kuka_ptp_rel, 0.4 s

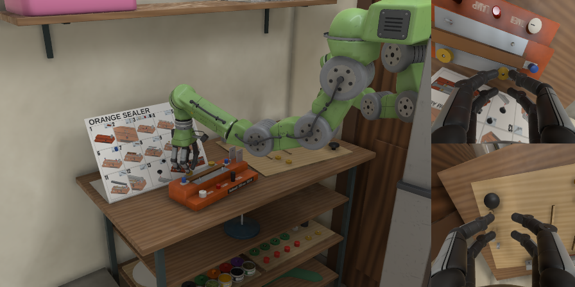R joints 25 -28 90 54 113 156 23, 422 -359 135, 0 0 -100, 43 90 0, 28, tips 18 -22 146, 18 22 146, -18 22 147, -18 -22 147. L joints 11 23 34 55 121 146 35, 594 299 94, 0 0 -100, -27 96 0, 15, tips 19 16 146, 18 -16 147, -18 -16 147, -18 15 147. Torso joints 697. Base. Camera -375 1157 716, 64 -67 -38, -72 -69 -1

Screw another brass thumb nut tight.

L: PTP_REL {A1 0.98, A2 1.47, A3 -6.81, A4 7.87, A5 -5.23, A6 5.92, A7 41.95}
L: GRIP(15.1)
